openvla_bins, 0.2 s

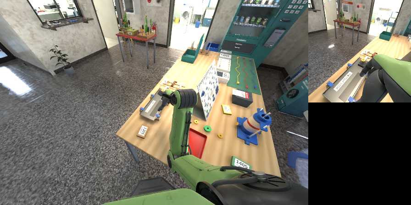R 40 5 575, -42 52 74, 26 -72 65, 47, tips 15 4 124, 15 89 126, 6 44 74, -10 40 66. Base. Head -8 48. Camera 653, 0 -67 -74

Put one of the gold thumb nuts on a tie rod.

128 128 128 128 128 128 125 128 128 128 128 128 128 128 128 128 128 128 128 144 127 112 128 128
